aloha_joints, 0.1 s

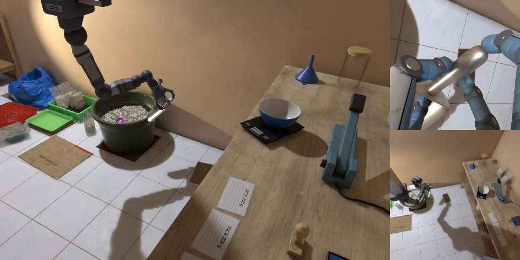R joints -55 9 98 -1 -76 82, 277 399 453, 30 43 -85, 89 -46 8, 13, tips 0 -16 146, 50 -1 146, 0 14 146, -50 0 146. Torso joints 21. Base. Camera 1182 -1017 1410, -36 74 -57, 89 46 4
[-0.958, 0.163, 1.716, -0.022, -1.328, 1.436, 0.09, 0.000, -0.016, 0.146, 0.050, -0.001, 0.146, 0.000, 0.014, 0.146, -0.050, 0.000, 0.146, 0.021, 0.000, 0.000, 0.000]

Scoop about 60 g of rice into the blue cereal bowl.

[-1.027, 0.163, 1.720, -0.017, -1.259, 1.565, 0.00, 0.000, 0.005, 0.135, 0.014, 0.000, 0.136, 0.001, -0.019, 0.122, -0.014, 0.001, 0.135, 0.021, 0.000, 0.000, 0.000]
